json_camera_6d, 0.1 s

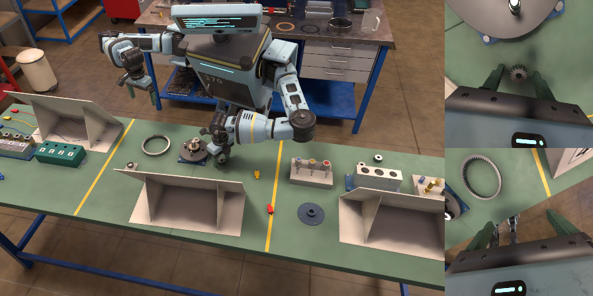R -355 -220 1445, 3 70 72, -88 -32 35, 110. L -4 55 1388, 4 69 72, 72 -52 46, 60. Base. Camera 1055, -3 -69 -72
{"right": {"position": [-0.355, -0.220, 1.445], "rotation": [-0.477, 0.641, -0.602, -0.878, -0.322, 0.354], "gripper": 0.110}, "left": {"position": [-0.004, 0.055, 1.388], "rotation": [-0.693, -0.505, 0.515, 0.720, -0.520, 0.460], "gripper": 0.060}, "base": [0.000, 0.000, 0.000]}

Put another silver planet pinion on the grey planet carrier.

{"right": {"position": [-0.355, -0.220, 1.445], "rotation": [-0.477, 0.641, -0.602, -0.878, -0.322, 0.354], "gripper": 0.110}, "left": {"position": [-0.004, 0.055, 1.388], "rotation": [-0.687, -0.509, 0.519, 0.726, -0.516, 0.455], "gripper": 0.020}, "base": [0.000, 0.000, 0.000]}
